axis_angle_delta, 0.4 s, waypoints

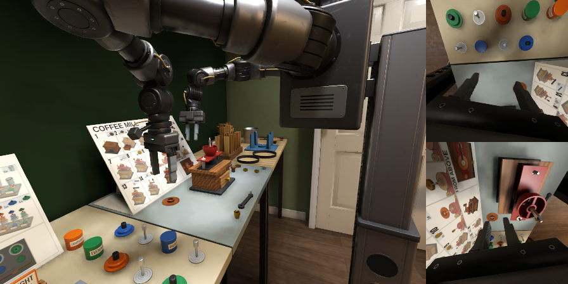R 571 47 1076, -15 29 -95, -90 -44 0, 27. L 408 351 1031, 0 0 -100, 99 -11 0, 76. Base. Camera -33 698 1227, 58 -79 -19, -81 -59 -4

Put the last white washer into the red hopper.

right position: 4.1 -13.1 -7.6; rotation: -0.44 -0.32 0.84 20.8
left position: 0.0 -0.1 0.0; rotation: 0.85 0.53 0.03 0.1
base: 0.0 0.0 0.0
